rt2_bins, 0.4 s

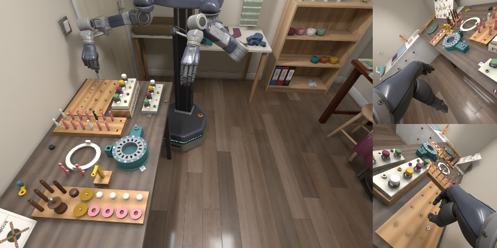R 508 -343 1011, 0 0 -100, 91 43 0, 13, tips 15 27 124, 15 67 125, 6 44 74, -10 40 66, -21 39 59. L 559 204 1097, 0 0 -100, -100 0 0, 96, tips 15 12 123, 21 -106 124, 4 -106 125, -13 -107 122, -28 -104 102. Base. Camera 1361 421 1629, -67 -18 -72, -27 96 1

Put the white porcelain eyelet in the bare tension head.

0 136 72 91 129 128 101 220 128 128 128 128 128 128 128 128 128 128 128 128 128 128 128 128 128 128 128 128 128 0 128 128 128 128 128 128 128 128 128 128 128 128 128 128 128 128 128 128
